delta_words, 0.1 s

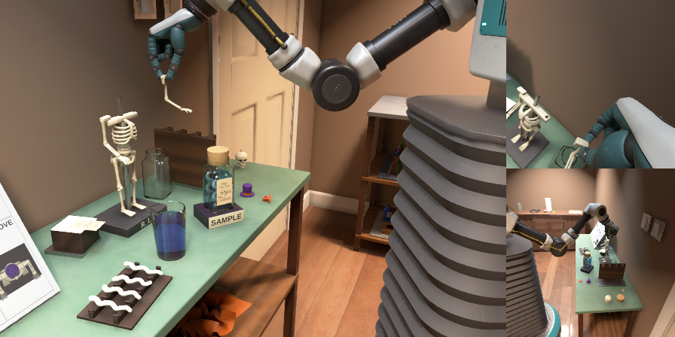R -184 130 931, -7 99 -12, -98 -5 17, 0, tips 15 37 125, 16 58 125, 7 45 65, -10 42 58, -22 41 52. Base. Camera 427, 1 34 94, 100 -2 0

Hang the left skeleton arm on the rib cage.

R left 21 down 10 near 22 tipaway 1 cw 10 tipleft 1 open 1t501507498i501494498m500500500r500500500l500500500 B500500500
